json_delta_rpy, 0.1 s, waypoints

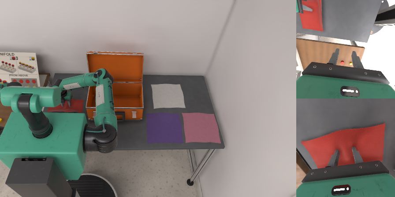R 570 114 14, 0 0 -100, -1 -100 0, 43. L 366 263 190, -1 -1 -100, -100 1 1, 42. Base. Camera -436 -363 1329, 64 -8 -77, -3 -100 8

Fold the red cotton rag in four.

{"right": {"position": {"x": -0.4, "y": -0.3, "z": -3.8}, "rotation": {"roll": 0.4, "pitch": -0.1, "yaw": -0.3}, "grip": 0.33}, "left": {"position": {"x": 0.0, "y": -0.6, "z": -0.6}, "rotation": {"roll": -0.1, "pitch": -0.4, "yaw": 0.0}}}
